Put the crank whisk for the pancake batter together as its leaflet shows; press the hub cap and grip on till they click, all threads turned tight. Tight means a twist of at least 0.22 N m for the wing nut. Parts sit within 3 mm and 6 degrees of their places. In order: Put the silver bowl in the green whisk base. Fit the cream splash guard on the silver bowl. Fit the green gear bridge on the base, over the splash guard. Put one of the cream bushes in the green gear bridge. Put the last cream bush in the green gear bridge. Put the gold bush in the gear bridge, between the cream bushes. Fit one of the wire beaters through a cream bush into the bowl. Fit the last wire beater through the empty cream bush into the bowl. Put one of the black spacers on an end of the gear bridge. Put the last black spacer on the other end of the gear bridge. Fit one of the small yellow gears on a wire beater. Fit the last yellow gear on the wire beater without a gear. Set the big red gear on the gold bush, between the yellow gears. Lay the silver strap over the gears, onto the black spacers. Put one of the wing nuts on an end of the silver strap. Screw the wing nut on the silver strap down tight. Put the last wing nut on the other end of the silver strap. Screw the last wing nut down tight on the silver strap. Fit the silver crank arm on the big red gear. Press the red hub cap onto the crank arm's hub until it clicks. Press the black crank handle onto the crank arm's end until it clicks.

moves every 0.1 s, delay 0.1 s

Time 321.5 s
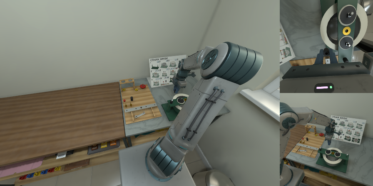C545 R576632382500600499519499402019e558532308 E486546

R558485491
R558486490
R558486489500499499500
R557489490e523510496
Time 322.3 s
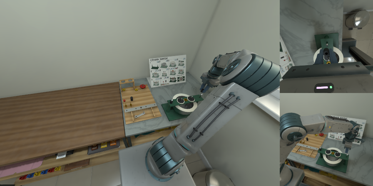C545 R620624374500600499521499402019e574538304 E486546

R503506500
R501501500
hold
hold
R499501500
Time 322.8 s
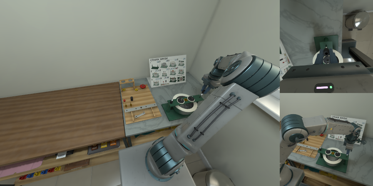C545 R622626374500600499521499402019e576539304 E486546

R499503500
R499505500
R500506500
R500506500
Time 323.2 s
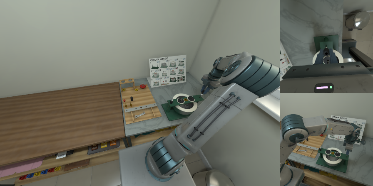C545 R622627374500600499521499402019e576539304 E486546

R500505500
R500505500
R500506500
R500506500
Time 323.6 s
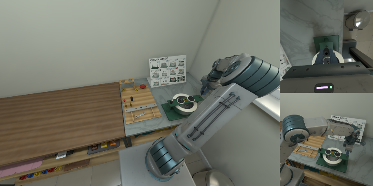C545 R622629374500600499521499402019e577540305 E486546

R500506500
R500506500
R500506500
R500505500
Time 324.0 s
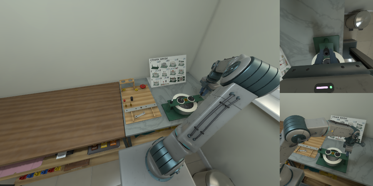C545 R622632374500600499521499402019e578540305 E486546

R500505500
R500506500
R500506500
R499505500
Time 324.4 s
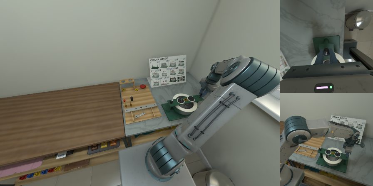C545 R622634374500600499521499402019e578541306 E486546

R499505500
R500506499
R500506500
R500506500
